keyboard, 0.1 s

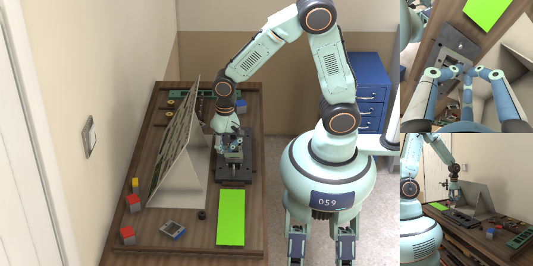R 52 1037 1424, -1 100 -1, -100 -1 -2, 5, tips 0 -15 145, 5 7 142, -5 7 142. Base. Camera 1165, -2 56 83, 100 3 0

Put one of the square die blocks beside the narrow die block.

> d1 f8 w8 e1 z16
